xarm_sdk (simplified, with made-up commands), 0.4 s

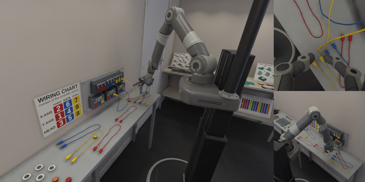R 450 -287 964, 25 4 -97, 68 -72 15, 21, tips 0 -23 176, 30 125 157, 0 21 178, -30 125 157. Base. Camera 250 907 1523, 19 -89 -41, -97 -23 6
arm.set_servo_cartesian([449.6, -286.6, 964.4, 171.4, -12.2, 45.0])
arm.set_gripper_position(117)
arm.move_thumb(0.0, -23.2, 176.2)
arm.move_index(30.3, 124.7, 157.0)
arm.move_middle(0.0, 21.1, 178.1)
arm.move_ring(-30.3, 124.6, 156.8)
base.move(0.0, 0.0, 0.0)

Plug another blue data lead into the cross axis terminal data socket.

arm.set_servo_cartesian([469.2, -325.7, 945.3, 175.5, -7.2, 68.7])
arm.set_gripper_position(115)
arm.move_thumb(0.0, -23.2, 176.1)
arm.move_index(30.3, 124.4, 156.7)
arm.move_middle(0.0, 20.7, 178.1)
base.move(-0.1, 0.0, 0.0)
